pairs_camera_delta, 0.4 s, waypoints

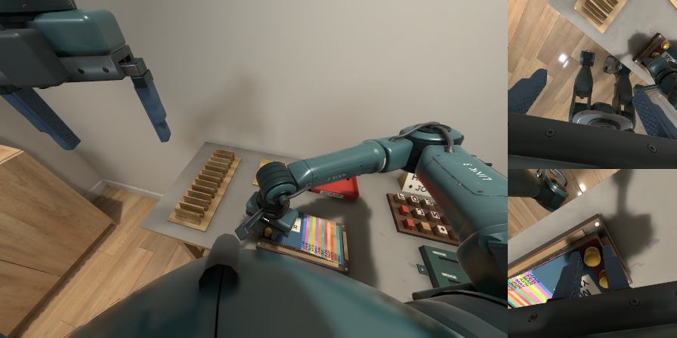R 40 168 461, 0 69 73, -85 -38 36, 27. L -184 -46 226, 0 69 73, 99 -10 10, 110. Base. Head -8 47. Camera 532, 0 -69 -73

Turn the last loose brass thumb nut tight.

R: position x=+0 y=+0 z=+0 rotation rx=+0.0 ry=-7.2 rz=-7.7 grip=-27 | L: position x=+0 y=+0 z=+0 | base forward=+0 left=+0 turn_left=+0.0
